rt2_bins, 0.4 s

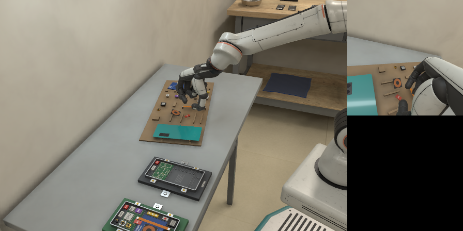R 575 181 56, 2 17 -99, 98 -20 -1, 18, tips 24 39 154, 24 95 156, 9 62 105, -14 57 94, -31 55 85. Base. Camera -74 927 706, 58 -58 -57, -74 -67 -5

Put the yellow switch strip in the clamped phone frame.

0 143 83 126 123 128 171 221 128 128 128 128 128 128 128 128 128 128 128 128 128 128 128 128 128 128
